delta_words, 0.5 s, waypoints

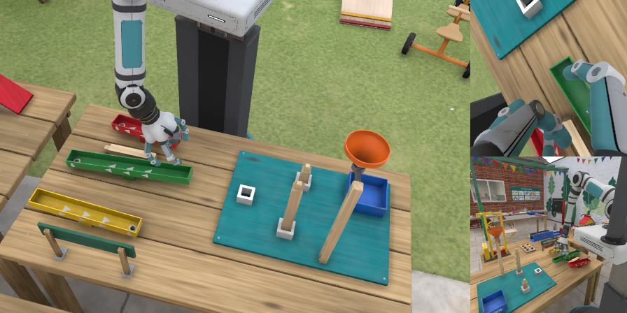R -106 1043 854, 44 90 1, -88 43 18, 98, tips 0 28 100, 43 -14 146, 42 57 147, -42 58 147, -43 -14 147. Base. Camera 1193, 5 78 62, 100 -6 0

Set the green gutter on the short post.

R left 134 down 34 away 2 tipnear 3 cw 2 tipleft 14 open 1t500500500i500500500m500499500r500500500l500500500 B500500500
